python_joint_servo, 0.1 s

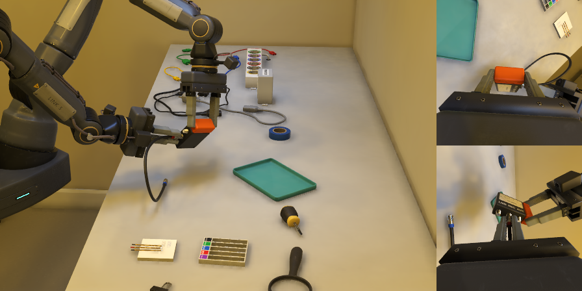R joints -52 66 6 95 -8 -36 83, 365 375 135, 36 89 -29, 21 23 95, 10. L joints 84 21 60 95 -18 62 -28, 402 436 164, 21 -28 -94, -11 -96 26, 59. Torso joints 481. Camera 1526 -701 809, -63 67 -40, 73 69 0
right.servo_j([-0.910, 1.159, 0.107, 1.657, -0.136, -0.620, 1.455])
right.gripper.move(0.010)
left.servo_j([1.469, 0.363, 1.046, 1.658, -0.306, 1.089, -0.491])
left.gripper.move(0.059)
torso.move(0.481)

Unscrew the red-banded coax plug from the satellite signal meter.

right.servo_j([-1.010, 1.199, -0.048, 1.678, -0.217, -0.814, 1.196])
right.gripper.move(0.000)
left.servo_j([1.471, 0.363, 1.046, 1.658, -0.304, 1.084, -0.492])
left.gripper.move(0.050)
